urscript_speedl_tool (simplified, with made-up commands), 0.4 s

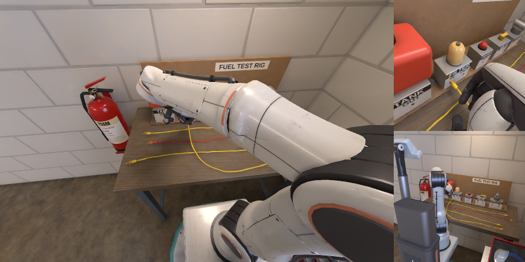R -101 443 483, -32 94 16, 79 17 60, 12, tips 24 43 155, 25 91 157, 9 61 105, -14 58 92, -30 55 83. Base. Camera 1408, 0 73 68, 100 0 0

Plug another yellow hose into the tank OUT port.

speedl(in_tool([-0.029, -0.169, 0.021, 0.25, -0.15, -0.96]), a=5)
rq_move(233)
set_thumb([0.000, 0.000, 0.000])
set_index([0.000, 0.000, 0.000])
set_middle([0.000, 0.000, 0.000])
set_ring([0.000, -0.002, 0.000])
set_little([0.001, 0.002, 0.004])
set_base([0.000, 0.000, 0.000])
